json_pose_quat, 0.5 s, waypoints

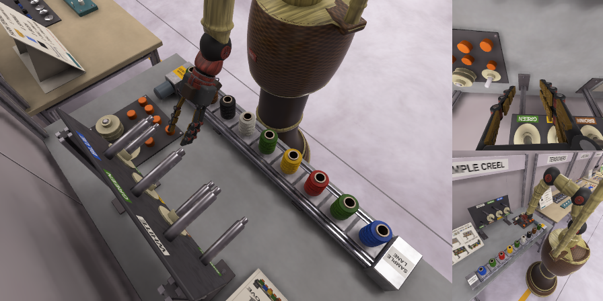R 577 245 160, 57 21 -79, -40 92 -4, 58. Base. Camera 617 723 820, -19 -47 -86, -91 41 -2
{"arm": {"position": [0.577, 0.245, 0.160], "rotation": [0.318, -0.199, 0.926, 0.046], "gripper": 0.058}, "base": [0.000, 0.000, 0.000]}

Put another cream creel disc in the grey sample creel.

{"arm": {"position": [0.691, 0.141, 0.089], "rotation": [0.103, -0.150, 0.983, 0.007]}}
